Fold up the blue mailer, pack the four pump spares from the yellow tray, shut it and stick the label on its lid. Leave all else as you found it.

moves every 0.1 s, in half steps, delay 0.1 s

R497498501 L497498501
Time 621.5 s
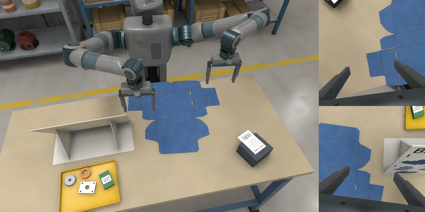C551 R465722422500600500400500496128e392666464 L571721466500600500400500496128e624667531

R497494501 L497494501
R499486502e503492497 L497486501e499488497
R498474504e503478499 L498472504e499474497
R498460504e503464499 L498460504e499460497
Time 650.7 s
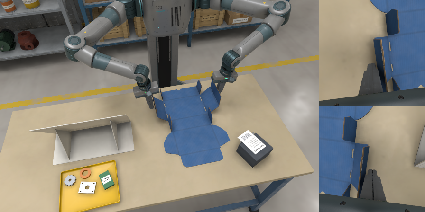C551 R476753451513599502403513481000e391665476 L575753471488599497403488481000e643655522

R467386496499500509500e489432510 L531386508503500492500e505436522
R481400497499500509500 L518400505503500492500e499442513
R487430499 L512428503502500494500
R493464500 L508462503
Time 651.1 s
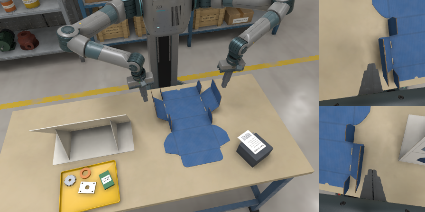C551 R470734450508600501402508481000e386653479 L581734473493600498402492481000e646644529

R497484501
hold
hold
R517498506 L494502494502512501540
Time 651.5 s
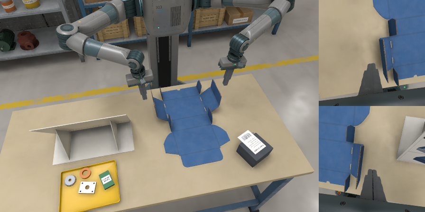C551 R470732450507600501402507481000e386652479 L581732473493600498402493481000e646643529

R542498512500500496500 L486504484502524501540
R589500524501500491500 L475512465504548505540
R627506531502500485500e580510456 L466516450505566508540
R648520535504500483500e592516452 L459520438507582511538
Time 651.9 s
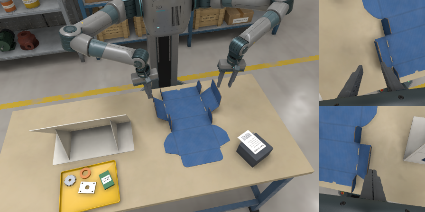C551 R483732453512599502403512481000e394653475 L577734467491600503401491506081e642645523

R646536536505500482500e594528456 L456522434507588511500
R638548536503500481500 L455522433507592511500
R634554535503500481500 L453520432505592510500e417540419
R637558535503500481500 L453520432505592510500e408538421
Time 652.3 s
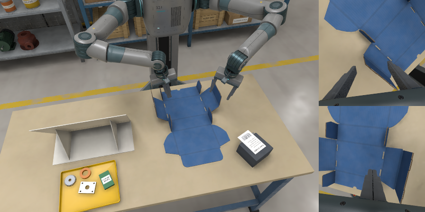C551 R506739458521598504404521481000e407656469 L571738456488598513416483551090e634651513

R641560535504500479500 L456520432504592512500e402538423
R643562536504500479500 L458522431506592513500
R635566534503500481500 L459524434505586510500
R595576525501500487500 L468546454503564507500
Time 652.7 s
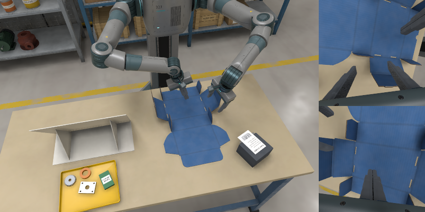C551 R534752465533594507408534482000e429670463 L562742442492596525465474590090e612660496

R548586514 L479570477501540503500
R513576506499500494500 L492582497e468550487
R501558503 L500576504
R497536501 L502554504
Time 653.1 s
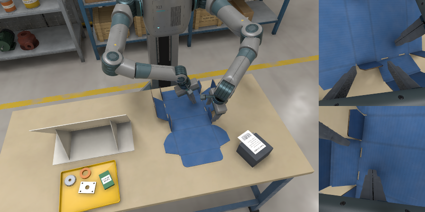C551 R541764466536593508409537481000e434679463 L559754439495596527481472594090e604667493

R499522502 L502534501
hold
L500506500
hold
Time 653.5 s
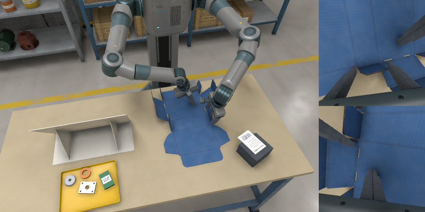C551 R540767467537593507409538481000e434682464 L560760439495596527481473594090e603671493

hold
hold
L498496506
L498494511
R500512500 L498484515
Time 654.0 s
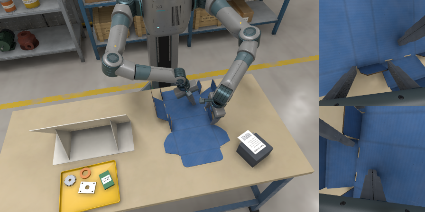C551 R540767467537593507409538481000e434682464 L559760439495596527481473594090e603671493

L498474518
L497460524
L496454528
L491452540
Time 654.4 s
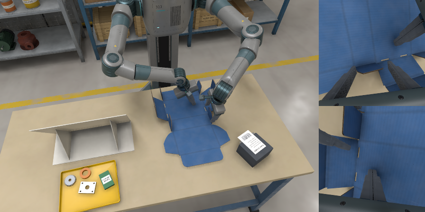C551 R540767467537593508409538481000e434682464 L559756441495597526481474595091e607668494

Re504508500 L489454550e525468513
L488462561
L488470568
L487482572
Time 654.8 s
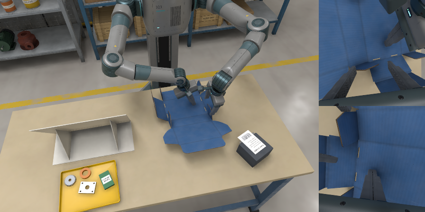C551 R540767467537593508409538481000e434681464 L557747449495597524481476595092e614660498

L488492571
L488506564
L490518553e514506509
L491528544
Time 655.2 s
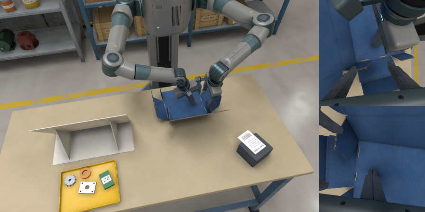C551 R540767467537593507409538481000e434682464 L555744460495597524481476595090e619659501

L494532539
L497534531
L499534523
hold
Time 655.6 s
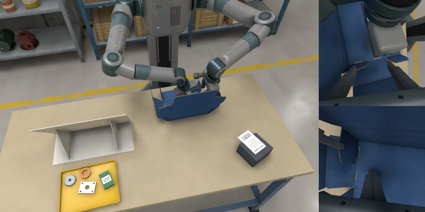C551 R540767467537593507409538481000e434682464 L554746466495597523481476595088e621659502

hold
hold
hold
L503526502508502503478
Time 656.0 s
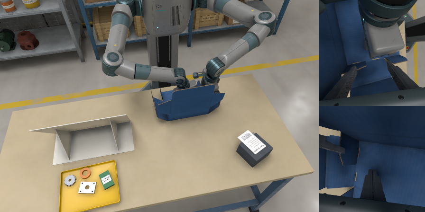C551 R540767467537593507409538481000e434682464 L554746467495597523481476595088e621659502

hold
hold
hold
R498500499
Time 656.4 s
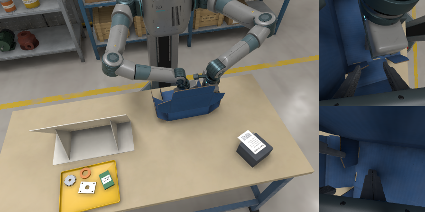C551 R540767467537593507409538481000e434682464 L554748466495597524482476595065e621660502

R500480496
R496460502500508504500
R491444518501522510500 L500514507
R481454545502540520500e515470495
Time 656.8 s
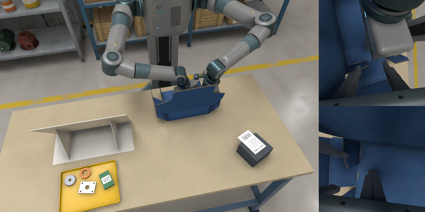C551 R540763466536593506408536484000e434680463 L554748466495597524482475595065e621660502

R471474564503558528500e532504499
R464490579505574537500e550514499
R459492587506584539500
R464490591505588537500
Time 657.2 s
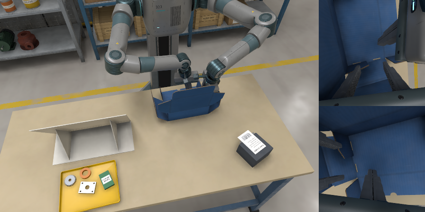C551 R535758478519598498404519521000e438678463 L554748466495597524482475595065e621660502

R479494593505592529500
R498502593506594520500
R517508593505596508500
R530512588503596502500
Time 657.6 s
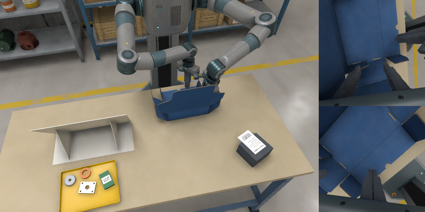C551 R532757495501600496429504570000e452678463 L554748466495597524482476595065e621660502

R538512581501594498500
R547512563501580498500
R555512537501548498500
R555512511501520498500
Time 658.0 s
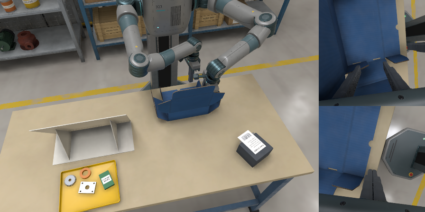C551 R541760509500600497478503598000e468688467 L554748466495597524482476595065e621660502

R544508497
R529504495
hold
hold
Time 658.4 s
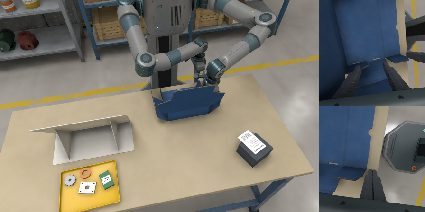C551 R547761508500600497480503598000e473688469 L554748466495597524482476595065e621660502

hold
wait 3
R497502501
hold
hold
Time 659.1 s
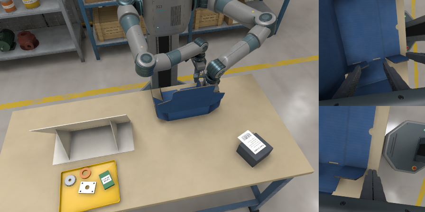C551 R547761508500600497480503598000e473689469 L554748466495597524482476595065e621660502

R498500499
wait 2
R500498496
R502494489
R503486481498502499500
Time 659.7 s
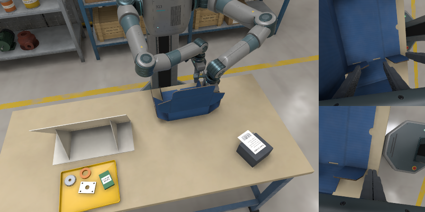C551 R547761508500600497480503598000e473689469 L554748466495597524482476595065e621660502

R504474472497502498500
R505460465494500498500e495460490
R507450459489500498500
R511448445486500496500
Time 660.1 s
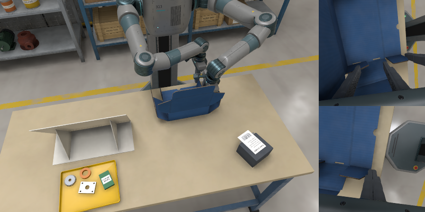C551 R548756503501600495480505598000e472683467 L554748466495597524482476595066e621660502

R512454432483500496500
R513470423483500496500
R512486432485500498500
R505496477494500498500
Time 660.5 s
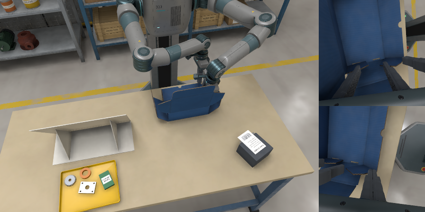C551 R550749492503599487480514597000e471676466 L554748466495597524482476595065e621660502

R495502530503500499500
R479506567509500501500
R461508577508500503500
R438514567508500503500
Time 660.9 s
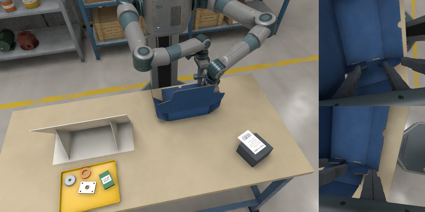C551 R550750495503599488480513597000e472677466 L554748466495597524482476595065e621660502

R425524554506500502500
R434542534506500502500
R455554514
R480548502
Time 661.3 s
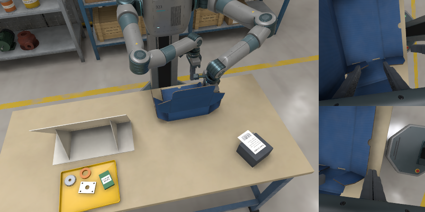C551 R537755505502600492480509598000e464684466 L554748466495597524482476595065e621660502

R493534496502500501500
R500516496
hold
hold
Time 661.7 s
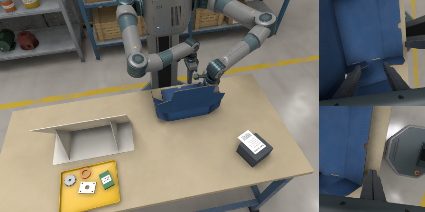C551 R536761505501600493480507598000e463687466 L554748466495597524482476595065e621660502

hold
R501504498
R503510492
R506512483498502499500
R508504472492502497500
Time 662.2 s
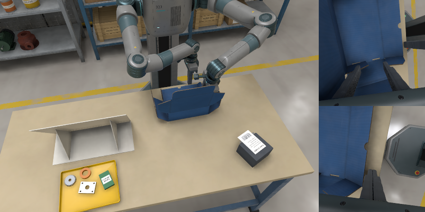C551 R537762504501600493480507598000e463688466 L554748466495597524482476595065e621660502

R509482460482502495500
R508462453470500495500
R511456438462500493500
R514464429460500491500
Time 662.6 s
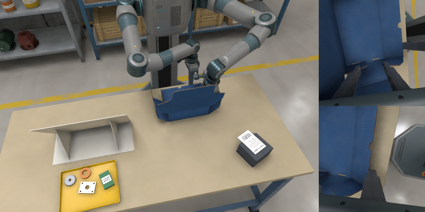C551 R538759498504598481481519596000e465682466 L554748466495597523482476595066e621660502

R514478429464502494500
R510490440468502494500 L497514508506500499500
R505496463 L499518509497500498500
R500498481489500498500 L499524509484500495500
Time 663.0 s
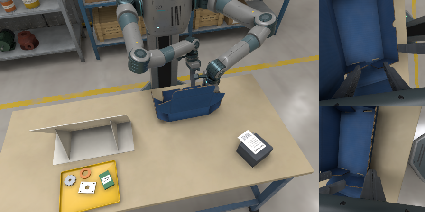C551 R540755488507593463482538591000e467679465 L554748466495597523482476595066e621660502

R500500493496500500500 L500528507475500494500
L500530507471500493500
R499500497 L500528507477500495500
L501526506485500498500
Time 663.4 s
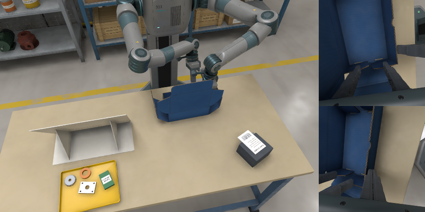C551 R541755485508591459482542589000e467679465 L554750466499600504481496598065e625657505

hold
hold
hold
hold
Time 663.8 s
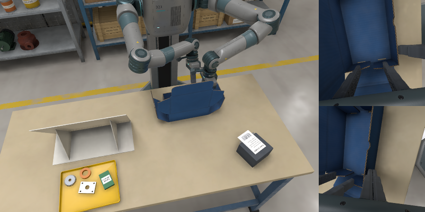C551 R541755485508591459483542589000e467679465 L554750465500600499481501598065e625657505

hold
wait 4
R497496505
R479482518504500500500
R459466531509500501500
